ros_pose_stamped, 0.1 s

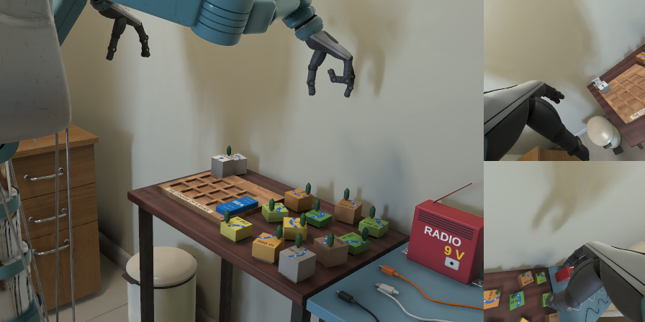R 580 -478 337, 0 0 -100, 59 -81 0, 43, tips 15 6 124, 16 86 125, 6 44 74. L 420 43 368, 0 0 -100, -100 0 0, 96, tips 15 12 123, 21 -106 124, 4 -106 125. Base. Camera -431 -1052 559, 73 60 -33, 64 -76 5
right_pose: {position: {x: 0.5800, y: -0.4782, z: 0.3370}, orientation: {x: 0.950, y: 0.311, z: 0.002, w: 0.002}}
right_gripper: {position: 0.0430}
right_thumb: {thumb_x: 0.0154, thumb_y: 0.0065, thumb_z: 0.1244}
right_index: {index_x: 0.0156, index_y: 0.0855, index_z: 0.1252}
right_middle: {middle_x: 0.0062, middle_y: 0.0435, middle_z: 0.0742}
left_pose: {position: {x: 0.4198, y: 0.0435, z: 0.3682}, orientation: {x: 0.707, y: -0.708, z: 0.001, w: 0.002}}
left_gripper: {position: 0.0960}
left_thumb: {thumb_x: 0.0152, thumb_y: 0.0120, thumb_z: 0.1231}
left_index: {index_x: 0.0212, index_y: -0.1056, index_z: 0.1242}
left_middle: {middle_x: 0.0041, middle_y: -0.1062, middle_z: 0.1253}
base: {forward: 0.0000, left: 0.0000, turn_left: 0.000}

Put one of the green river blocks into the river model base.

right_pose: {position: {x: 0.5794, y: -0.4793, z: 0.3368}, orientation: {x: 0.953, y: 0.302, z: 0.001, w: 0.002}}
right_gripper: {position: 0.0325}
right_thumb: {thumb_x: 0.0154, thumb_y: 0.0155, thumb_z: 0.1243}
right_index: {index_x: 0.0156, index_y: 0.0775, index_z: 0.1252}
right_middle: {middle_x: 0.0063, middle_y: 0.0435, middle_z: 0.0741}
left_pose: {position: {x: 0.4201, y: 0.0431, z: 0.3681}, orientation: {x: 0.707, y: -0.707, z: 0.000, w: 0.000}}
base: {forward: -0.0002, left: 0.0001, turn_left: 0.000}
